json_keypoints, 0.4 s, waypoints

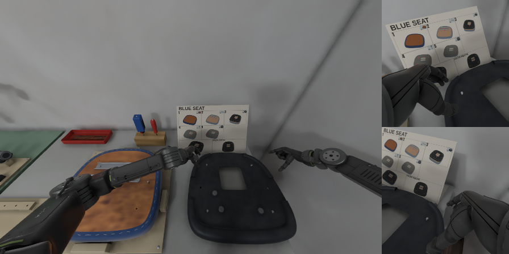R 483 -406 914, -1 50 -86, 100 2 0, 60, tips 13 -11 103, 13 88 104, 6 36 62, -8 34 55, -17 33 50. L 489 -35 914, -2 -50 -87, -100 5 0, 50, tips 13 -8 105, 20 -71 106, 5 -70 105, -9 -34 56, -18 -33 50. Base. Head 0 42. Camera 137 -2 1444, 74 0 -67, 0 -100 0
{"right": {"points": [483.8, -466.2, 1018.2, 443.1, -406.7, 914.3, 523.0, -405.3, 914.5], "thumb": [13.0, -10.6, 102.9], "index": [12.6, 87.5, 104.3], "middle": [5.5, 36.3, 62.0], "ring": [-8.0, 34.0, 55.2], "little": [-17.4, 33.1, 49.8]}, "left": {"points": [492.0, 24.9, 1018.2, 454.5, -33.4, 914.2, 524.4, -36.7, 914.4], "thumb": [12.6, -7.9, 104.6], "index": [19.5, -70.6, 105.5], "middle": [5.3, -70.3, 105.3], "ring": [-8.7, -34.1, 55.5], "little": [-18.2, -33.0, 50.2]}, "base": [0.0, 0.0, 0.000], "head": [-0.001, 0.732]}

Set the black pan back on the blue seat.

{"right": {"points": [483.8, -466.2, 1018.2, 443.0, -406.6, 914.4, 523.0, -405.3, 914.5], "thumb": [13.0, -10.7, 102.8], "index": [13.4, 89.2, 103.6], "middle": [5.5, 36.3, 62.1], "ring": [-8.0, 34.3, 55.1], "little": [-17.2, 33.1, 49.9]}, "left": {"points": [492.0, 25.0, 1018.1, 449.6, -33.2, 914.2, 529.3, -36.9, 914.4], "thumb": [12.6, 10.8, 103.7], "index": [13.2, -88.6, 104.2], "middle": [4.6, -36.7, 65.6], "little": [-17.9, -33.1, 50.2]}, "base": [-0.1, 0.1, 0.000]}
